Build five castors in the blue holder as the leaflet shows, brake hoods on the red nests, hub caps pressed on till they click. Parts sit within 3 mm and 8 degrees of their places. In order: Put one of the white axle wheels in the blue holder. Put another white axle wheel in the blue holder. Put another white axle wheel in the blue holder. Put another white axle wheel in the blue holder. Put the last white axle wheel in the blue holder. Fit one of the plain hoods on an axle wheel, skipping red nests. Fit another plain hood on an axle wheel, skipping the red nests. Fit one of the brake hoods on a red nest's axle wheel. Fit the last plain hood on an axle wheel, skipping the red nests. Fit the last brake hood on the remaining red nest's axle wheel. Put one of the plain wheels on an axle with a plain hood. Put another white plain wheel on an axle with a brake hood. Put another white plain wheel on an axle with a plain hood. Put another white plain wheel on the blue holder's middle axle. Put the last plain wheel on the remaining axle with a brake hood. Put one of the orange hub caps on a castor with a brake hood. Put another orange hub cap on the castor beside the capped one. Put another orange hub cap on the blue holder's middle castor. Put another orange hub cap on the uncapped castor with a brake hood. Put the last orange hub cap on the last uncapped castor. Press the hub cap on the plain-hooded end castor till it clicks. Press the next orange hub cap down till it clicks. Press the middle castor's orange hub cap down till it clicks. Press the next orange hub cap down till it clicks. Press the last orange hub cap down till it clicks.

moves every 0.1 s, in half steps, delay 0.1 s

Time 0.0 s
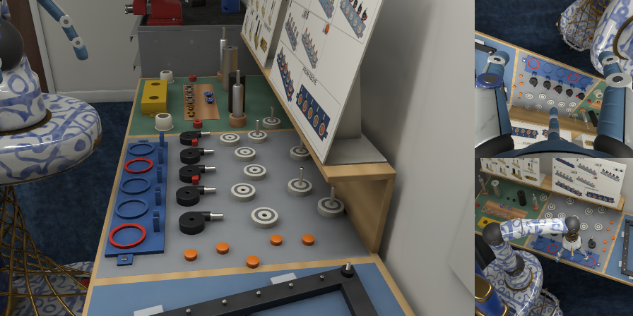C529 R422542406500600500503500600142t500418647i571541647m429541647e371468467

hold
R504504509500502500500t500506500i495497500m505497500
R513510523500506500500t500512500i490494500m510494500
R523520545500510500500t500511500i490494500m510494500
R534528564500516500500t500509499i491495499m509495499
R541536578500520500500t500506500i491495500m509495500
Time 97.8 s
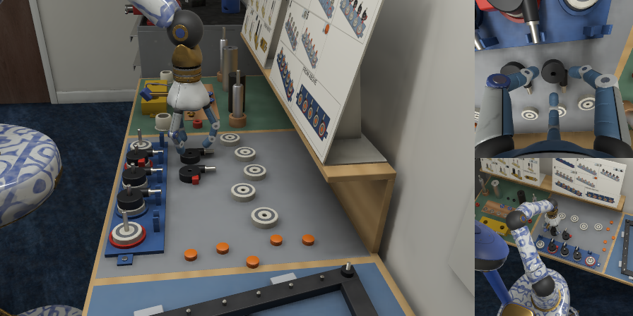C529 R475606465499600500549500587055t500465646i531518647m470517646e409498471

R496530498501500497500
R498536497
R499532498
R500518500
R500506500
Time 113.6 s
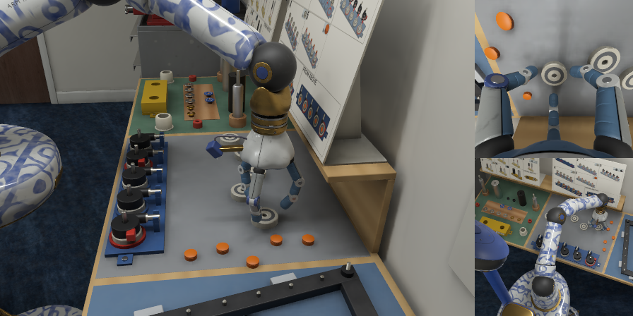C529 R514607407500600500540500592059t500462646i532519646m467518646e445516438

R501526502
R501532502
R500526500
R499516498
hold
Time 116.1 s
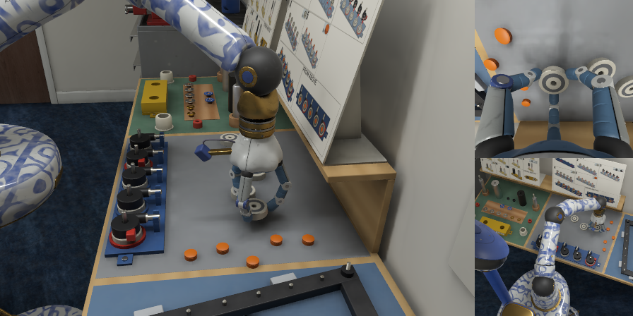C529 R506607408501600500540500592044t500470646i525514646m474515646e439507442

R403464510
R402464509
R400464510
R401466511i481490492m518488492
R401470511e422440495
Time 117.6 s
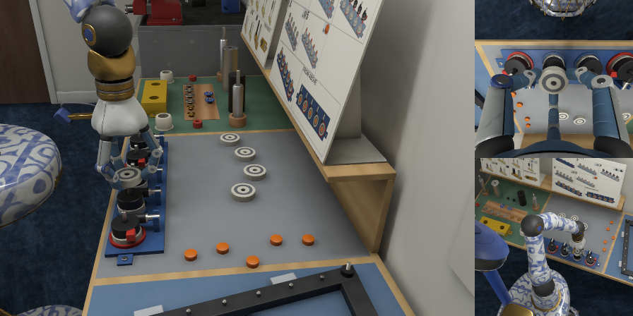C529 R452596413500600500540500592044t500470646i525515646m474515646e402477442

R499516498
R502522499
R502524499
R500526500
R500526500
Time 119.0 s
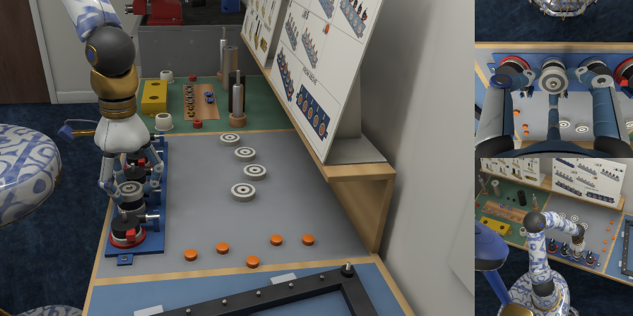C529 R452604413500600500540500592047t500468646i526516646m472515646e408480443

Rt500498500i502501500m498501500
Rt500496500i504502500m497502500
Rt500497500i503502500
Ri504502500
Rt500499500m499501500
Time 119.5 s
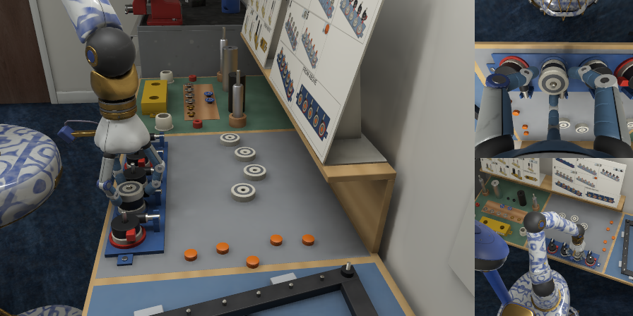C529 R452604413500600500540500592057t500463646i531519646m469518646e408480443

Rm499501500
Rt500499500
R500496500i501500500
R503484501500498500500
R510472500500496500500
R532464508500490500500
R559462516500482500500
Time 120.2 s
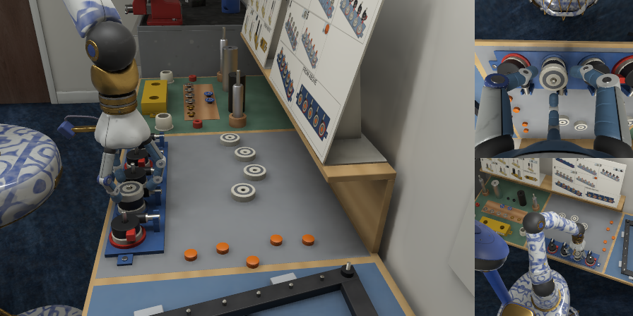C529 R454600413500600500538500593058t500463646i532519646m468518646e406479443

R582474529500478500500
R596488541500476500500
R598506552500476500500
R594522560502476499500e555546521
R590530562501474497500e556548518
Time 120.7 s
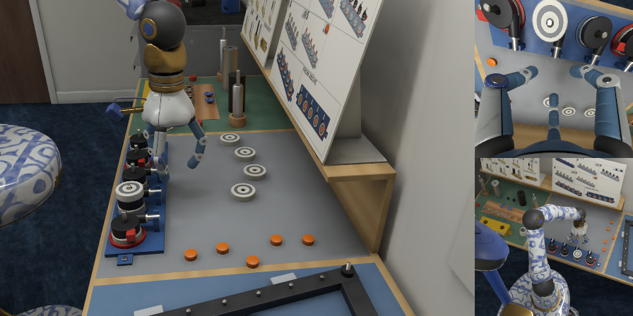C529 R476597423499600500518501598058t500463646i532519646m468518646e417489450

R590528562501472497500
R590528562502468499500
R592528561502464499500
R588528559502464496500
R579524553502470496500
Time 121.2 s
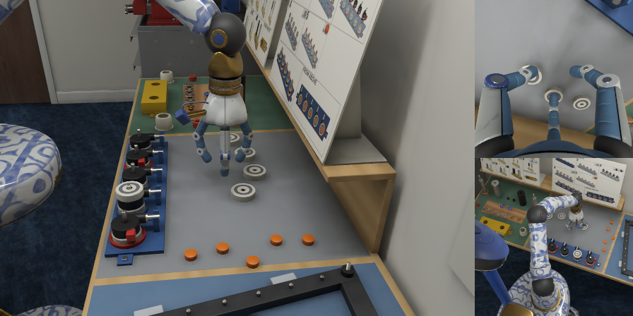C529 R502605442499600499486501599058t500463646i532519646m468518646e432505454

R562518538502478496500
R543512524502486499500
R520506511502494499500
hold
R500500500
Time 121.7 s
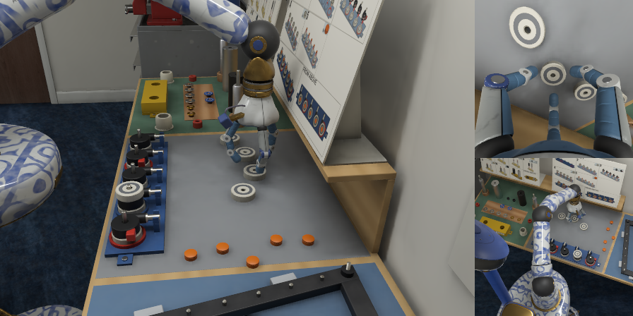C529 R512607448499600500474500597058t500463646i532519646m468518646e437513454

hold
R500502500
R500512500
R500524500
R501528497
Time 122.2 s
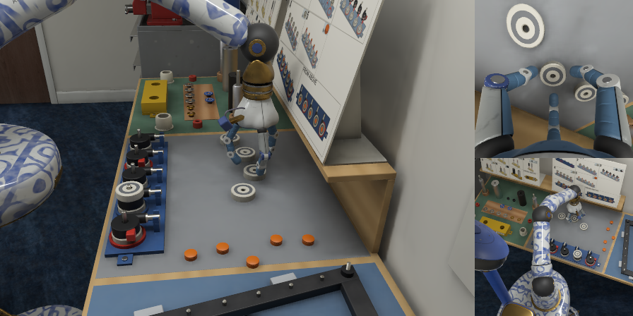C529 R512610448500600500475500597058t500463646i532519646m468518646e438514455

R501526497
R499516498
hold
hold
hold
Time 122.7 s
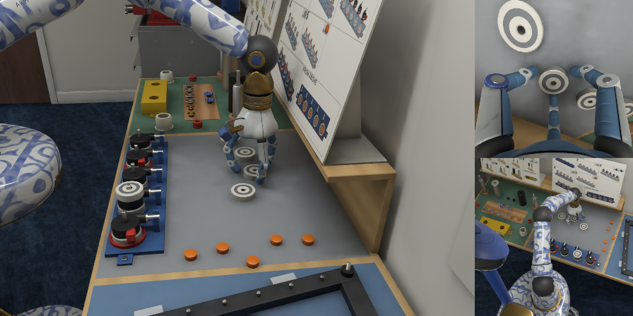C529 R512614447500600500475500597058t500463646i532519646m468518646e439516455

Rt500504500i496498500m503498500
hold
Rt500504500i496498500m503498500
Rt500504500i496498500m503498500
Rt500504500i496498500m503498500
Rt500504500i496498500m503498500
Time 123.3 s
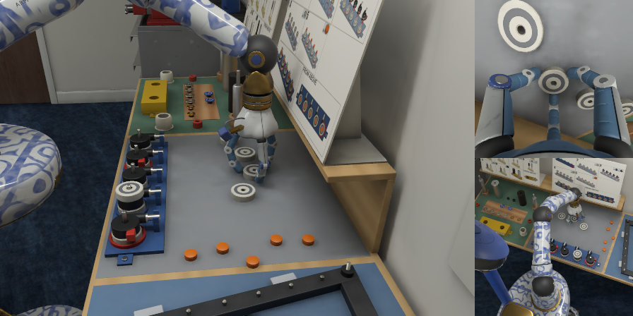C529 R512614447500600500475500597047t500469646i527516646m472516646e439516455

Rt500499500i499499500m499501500
Rt500505499i493496498m507496498
Rt500512496i486491494m515491494
Rt500517494i480488491m521488491
R498492501
R494482502
R477472501499502498500
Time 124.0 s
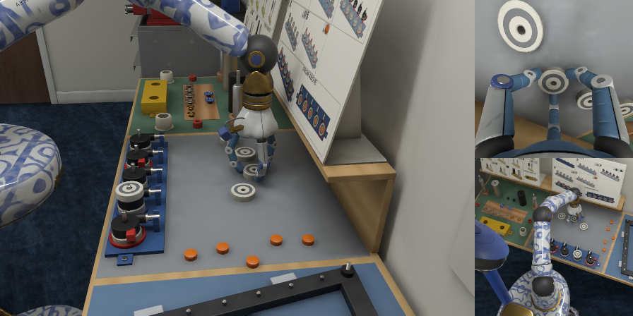C529 R511613448500600500475500597044t500470646i525514646m473516646e438515455

R453468503500506500500i481490492m519488492
R428466505500510500500e449436510
R412468506500514500500
R401466507500514500500
R397466509499514503500
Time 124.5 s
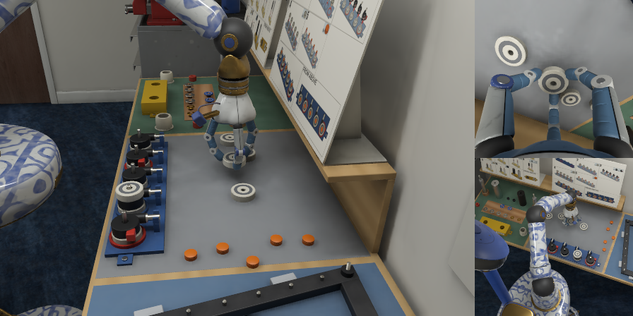C529 R495605448501600500483500598043t500470646i525514646m473515646e423498458

R397466509499516503500
R399468508499520503500
R399470511499524503500
R400472512499528503500
R402480513498530501500
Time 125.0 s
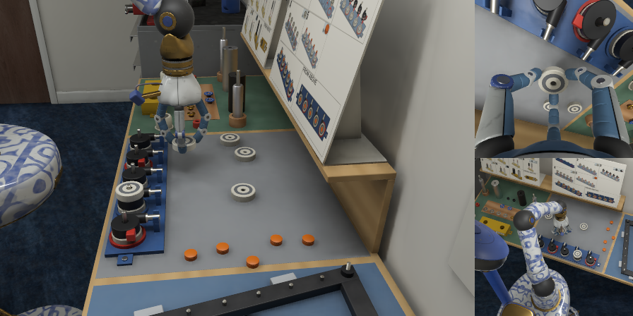C529 R468596450501600501500499600043t500470646i525514646m473515646e401483456

R406494511498530501500e426472497
R422504509499526503500
R447510507499518503500
R471510503
hold
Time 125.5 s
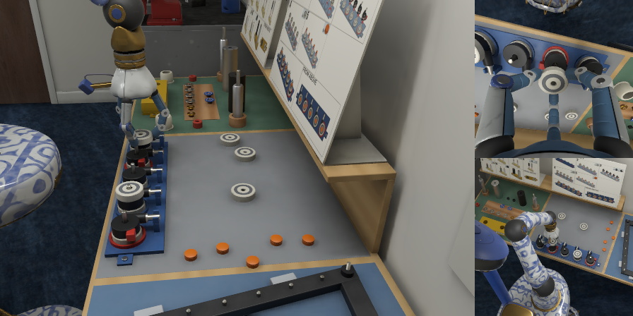C529 R448596452501600500522500598043t500470646i525514646m473515646e388478455

R497500499501502502500
Ri482490492m518487492
R500500500500500500500
hold
hold
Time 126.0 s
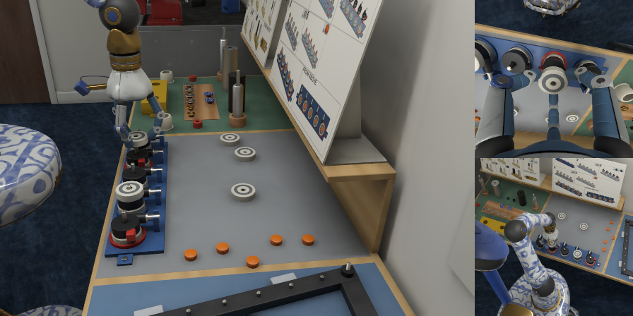C529 R447597452500600500523500597043t500470646i524514646m473515646e388478455

R499506498
R497512499
R497520499
R499526498
R499526498
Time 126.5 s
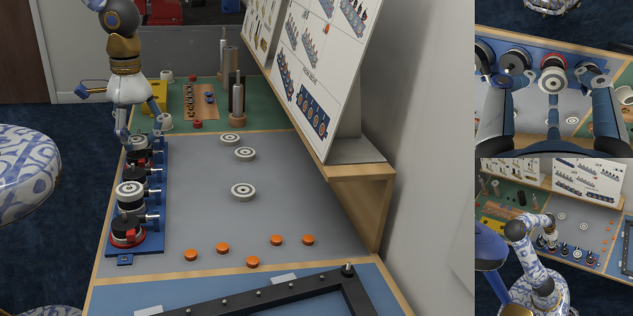C529 R447601452500600500523500597043t500470646i524514646m473515646e391480457

R500524500
R500514500
hold
hold
Rt500512496i487492495m514491495
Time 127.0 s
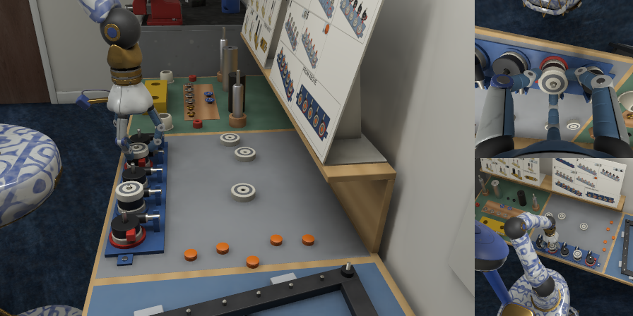C529 R447604452500600500523500597045t500469646i525515646m472516646e393481458

Rt500504499i495497499m505497499
Rt500499500i501500500m499500500
Rt500499500i501501500m499500500
Rt500498500i501501500m499501500
Rt500498500i502501500m498501500
Rt500495500i505503500m496502500
Ri506503500m496502500
Rm498502500
hold
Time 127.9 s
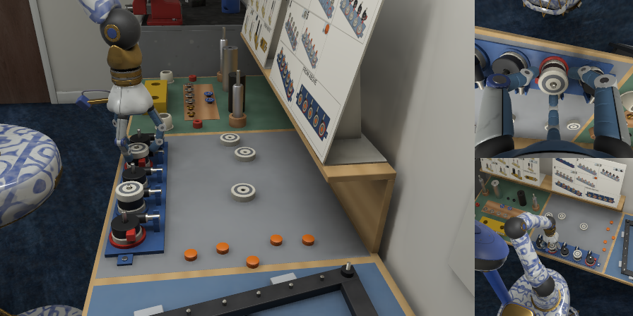C529 R447604452500600500523500597057t500463646i531518646m467518646e393481458

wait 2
R500498500
R503486501
R508474502
R526466506
R547466516
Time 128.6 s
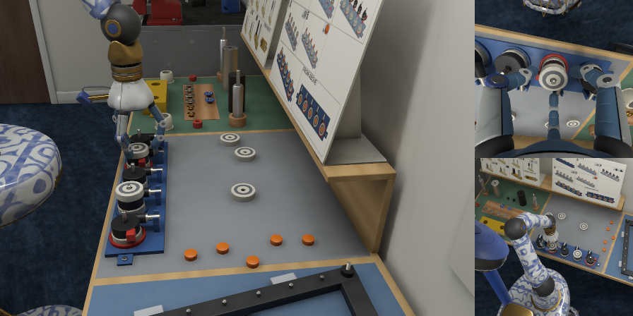C529 R448600453500600500523500597059t500463646i532519646m468519646e391480457

R570472528
R584482538
R587502550500502500500
R581518556500506500500
R579528560502508499500
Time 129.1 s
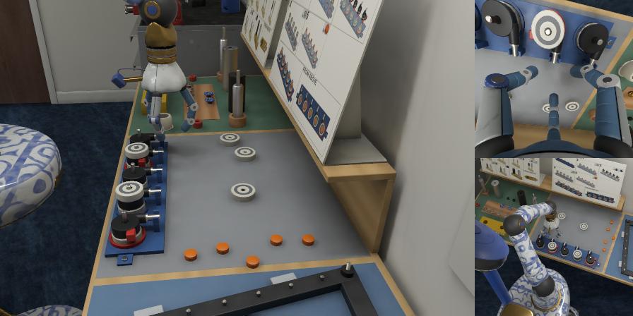C529 R468596463500600499524501597059t500463646i532519646m468519646e402491468

R576532562502512499500
R577532564501518497500
R578530565502520496500
R574526559503514498500
R566522552503508498500
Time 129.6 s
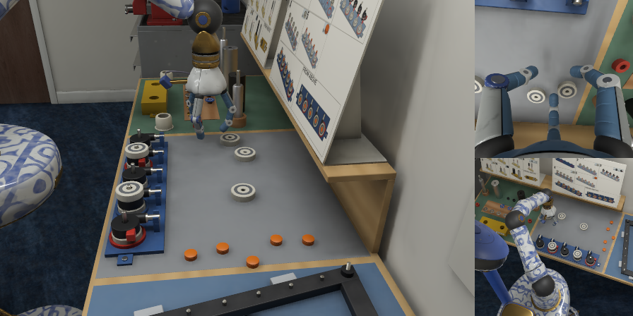C529 R490604481499600499538501593059t500463646i532519646m468519646e416510476

R549518540
R530512526
R515506512
R505502504
hold
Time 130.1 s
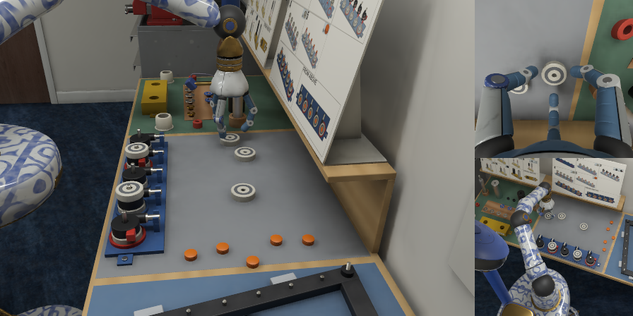C529 R498607487500600500539500592059t500463646i532519646m468519646e422518477

hold
R502512499
R500526500500502500500
R500532500
R500528500
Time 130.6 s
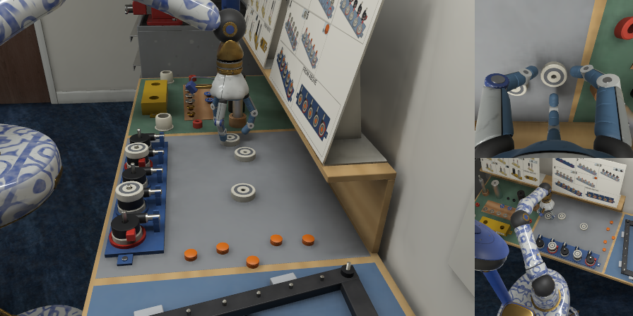C529 R498611487500600500540500592059t500463646i532519646m468519646e422520477

R500516500
hold
hold
hold
Rt500504500i496498500m504498500
hold
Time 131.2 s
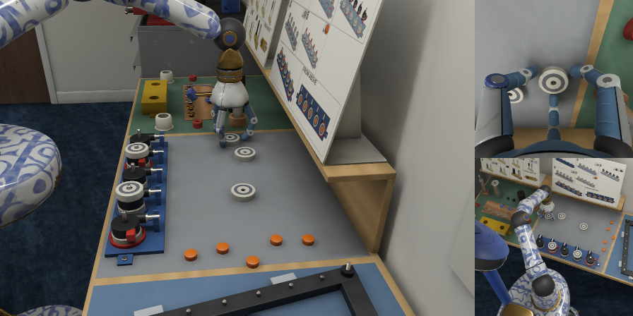C529 R498614487500600500540500592057t500464646i532519646m468518646e423521478

Rt500504500i496498500
Rt500504500i497498500m504498500
Rt500504500i497498500m504498500
Rt500504500i497498500
Rt500499500i497498500m499500500
Rt500505499i494496498m507495498
Rt500512496i486492494m515491494
Rt500518493i481489491m522488490
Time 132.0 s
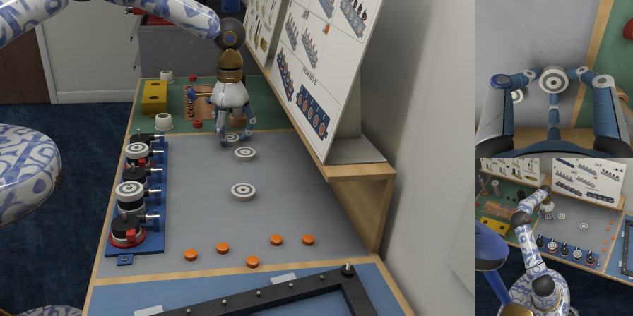C529 R498614487500600500540500592046t500469646i526515646m473516646e423521478

R497492499e501490494
R493480497t500516494m520488491
R476470492
R451464488
R428460483
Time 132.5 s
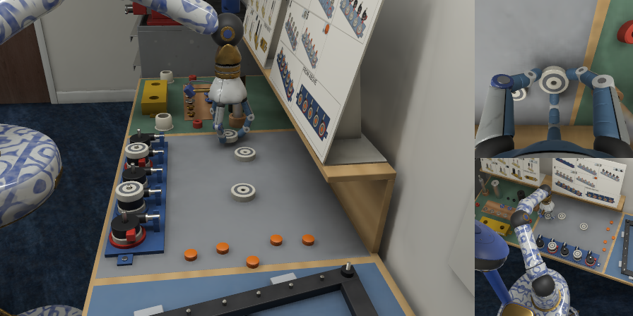C529 R494609486501600500540499592044t500471646i525515646m474516646e418513477

R413458479
R404458476
R400458474
R402462472
R400466474
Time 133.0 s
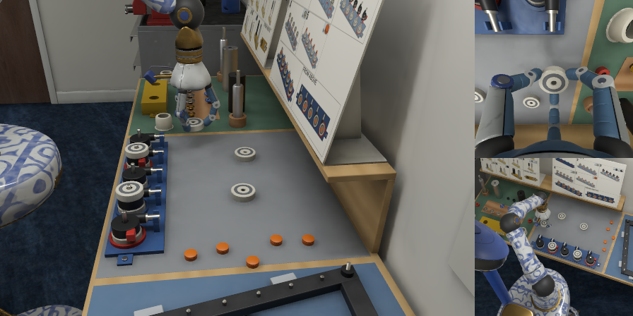C529 R470599480501600501540499592043t500471646i525515646m474516646e397494474

R401476475e429442463
R407488476e438452462
R425500478m519487491e453468469
R448508484e470482481
R469508490
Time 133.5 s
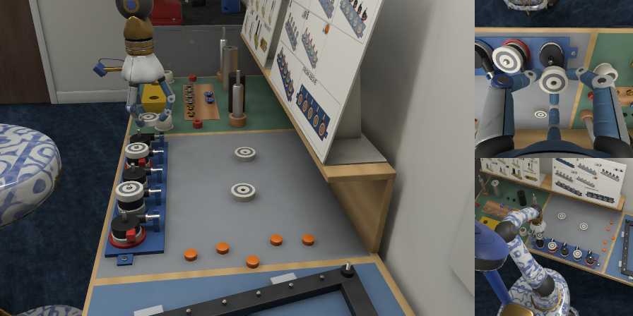C529 R447596473501600501539499592044t500471646i525515646m474516646e383483465

R488504496
R497500499
hold
hold
R500506500
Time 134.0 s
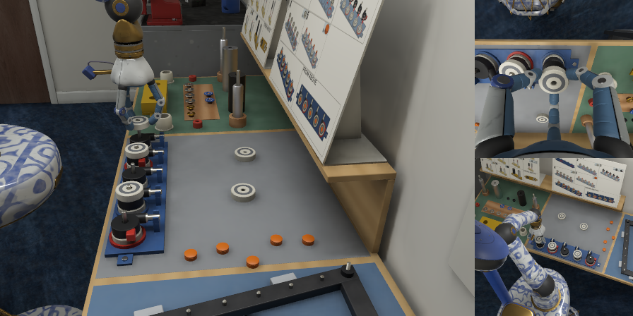C529 R444596472500600500540500592043t500471646i525515646m474516646e382482464

R501514497
R501522497
R499526498
R500526500
R500524500
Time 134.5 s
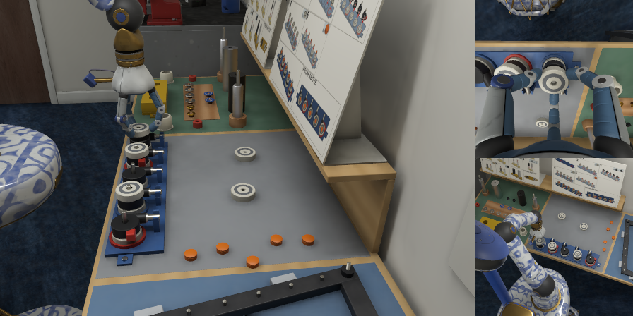C529 R445602472500600500540500592043t500471646i525515646m474516646e385485467

R500514500
R500504500
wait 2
Rt500508498i491495497m510493497
Rt500501500i499500500m501500500
Rt500499500i501500500m499500500
Rt500498500i501501500m499501500
Rt500498500i502501500m499501500
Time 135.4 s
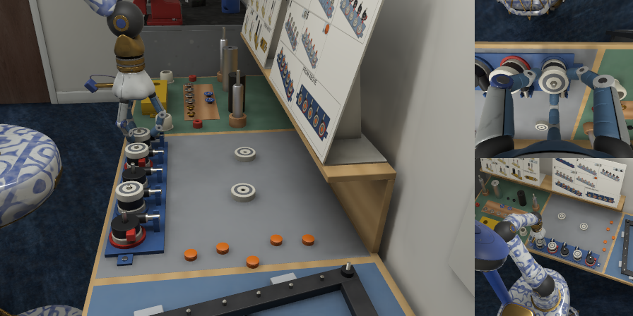C529 R444604472500600500540500592048t500468646i527516646m472517646e385486468

Rt500498500i502501500m498501500
Rt500497500i503502500m497502500
Rt500497500m497501500
Rt500497500i503501500
Rt500498500m498500500
Rt500498500
hold
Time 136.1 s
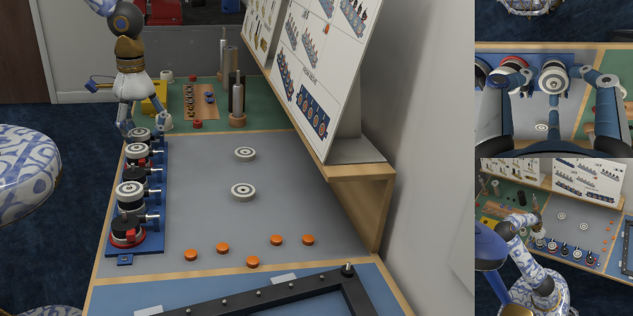C529 R444604472500600500540500592057t500463646i531518646m468518646e385486468

R503492501
R504480499
R517470500i501501500
R539464505
R565468507
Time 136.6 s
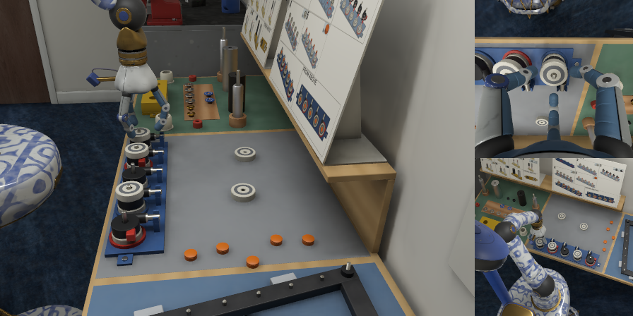C529 R449598473500600500539500592058t500462646i532519646m468518646e385485467

R587476504
R598490499
R602508494
R603524491
R600532488
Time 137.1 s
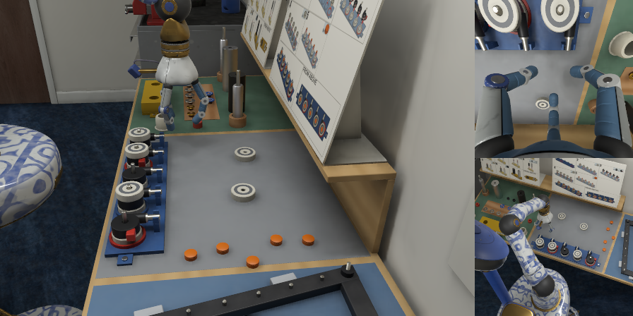C529 R474597473499600500540501592059t500462646i532519646m468518646e403496473

R598534484
R600530483
R596528485
R592528486
R573526489
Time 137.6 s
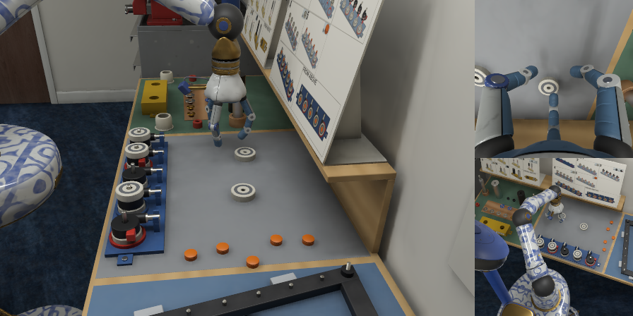C529 R500605469499600499540501592059t500462646i532519646m468518646e425513471

R549522494
R527514496
R511506498
hold
R500500500500500500500
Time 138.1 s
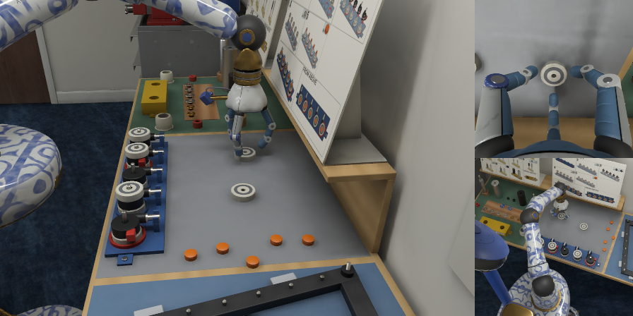C529 R507608468500600500540500592059t500462646i532519646m468518646e430519469

hold
hold
R500510500e502498496
R498520501
R499524498
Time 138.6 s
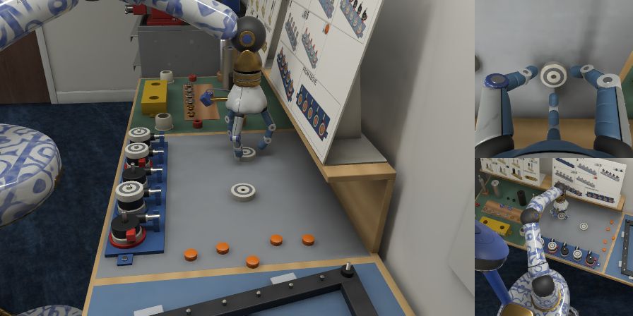C529 R507611468500600500540500592059t500462646i532519646m468518646e431519468

R499522498
R500514500
hold
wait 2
Rt500505500i497498500m504498500
hold
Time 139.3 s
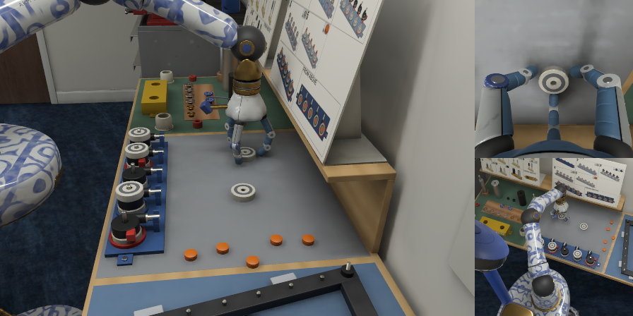C529 R507614468500600500540500592059t500463646i532519646m468518646e432521469

Rm504498500
Rt500504500i497498500m504498500
Rt500504500i497498500m504498500
Rt500504500m504498500
Rt500500501i501500500m501500500
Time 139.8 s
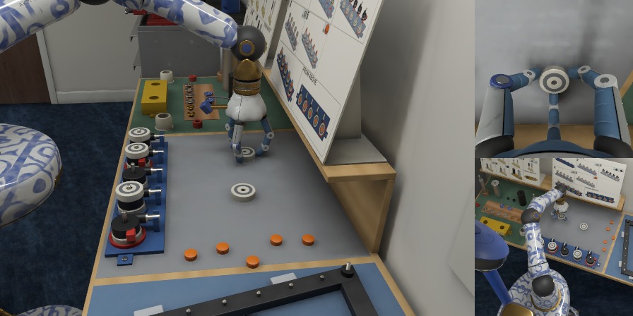C529 R507614468500600500540500592047t500469647i528516646m473516647e432521469

Rt500506498i493496498m508495497
Rt500512496i485491495m515491494
Rt500517493i479488491m520488490
R496492498i480489492
R492480496m519489491
